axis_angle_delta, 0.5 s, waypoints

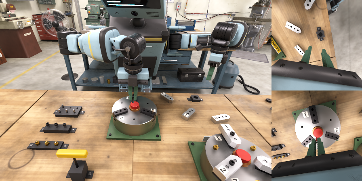R 548 -43 148, -1 0 -100, 6 100 0, 7. L 411 345 171, 0 0 -100, -83 56 0, 34. Base. Camera 1016 -58 480, -84 5 -54, 5 100 2

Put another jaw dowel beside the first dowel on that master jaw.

right position: 1.5 4.8 -2.3; rotation: 0.39 -0.91 0.14 0.5; gripper: 0.0
left position: 0.0 0.0 0.0
base: 0.0 0.0 0.0
